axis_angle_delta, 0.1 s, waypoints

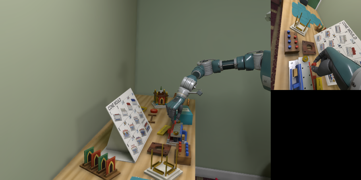R 602 8 130, -1 0 -100, 81 59 -1, 2, tips 15 35 124, 16 59 126, 7 45 64, -10 42 58, -22 41 52. Base. Camera 877 1297 617, -4 -97 -24, -100 3 3

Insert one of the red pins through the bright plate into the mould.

position: 0.0 0.2 -0.8; gripper: 0.0; thumb: 0.0 0.6 -0.2; index: 0.1 -0.7 -0.2; middle: 0.0 0.0 0.0; ring: 0.1 -0.1 0.1; little: 0.0 0.0 0.0
base: 0.0 0.0 0.0
